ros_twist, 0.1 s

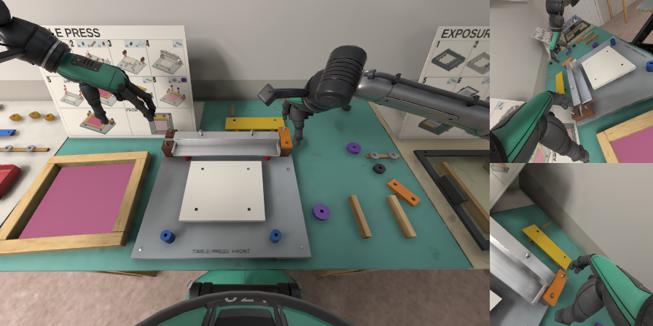R 495 -125 103, 0 -8 -100, 100 10 0, 82, tips 15 -2 124, 24 95 125, 7 95 125, -10 40 66, -21 39 59. L 480 283 153, -1 0 -100, -18 98 1, 90, tips 15 6 125, 24 -99 126, 7 -99 125, -10 -40 66, -21 -39 60. Base. Head 0 46. Camera 144 1 440, 57 0 -82, 0 -100 0

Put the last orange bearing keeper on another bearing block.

right_twist: {linear: {x: -0.018, y: -0.193, z: 0.051}, angular: {x: 0.06, y: 0.12, z: 1.11}}
right_gripper: {position: 0.082}
right_thumb: {thumb_x: 0.000, thumb_y: 0.000, thumb_z: 0.000}
right_index: {index_x: 0.000, index_y: 0.000, index_z: 0.000}
right_middle: {middle_x: 0.000, middle_y: 0.000, middle_z: 0.000}
right_ring: {ring_x: 0.000, ring_y: 0.000, ring_z: 0.000}
right_little: {little_x: 0.000, little_y: 0.000, little_z: 0.000}
left_twist: {linear: {x: -0.008, y: -0.289, z: -0.016}, angular: {x: 0.00, y: -0.04, z: -0.58}}
left_gripper: {position: 0.090}
left_thumb: {thumb_x: 0.000, thumb_y: 0.000, thumb_z: 0.000}
left_index: {index_x: 0.000, index_y: 0.000, index_z: 0.000}
left_middle: {middle_x: 0.000, middle_y: 0.000, middle_z: 0.000}
left_ring: {ring_x: 0.000, ring_y: 0.000, ring_z: 0.000}
left_little: {little_x: 0.000, little_y: 0.000, little_z: 0.000}
cmd_vel: {linear: {x: 0.000, y: 0.000}, angular: {z: 0.00}}
head: {pan: 0.00, tilt: 0.00}
